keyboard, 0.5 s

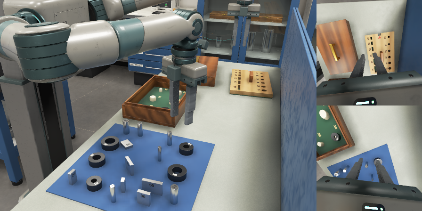R 67 395 711, 0 100 0, 63 0 -78, 49. L 362 319 1244, 0 100 0, 97 0 -26, 32. Base. Camera 484, 0 45 89, 100 0 0

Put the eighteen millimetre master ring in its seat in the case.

R> d9 f44 s34 e7
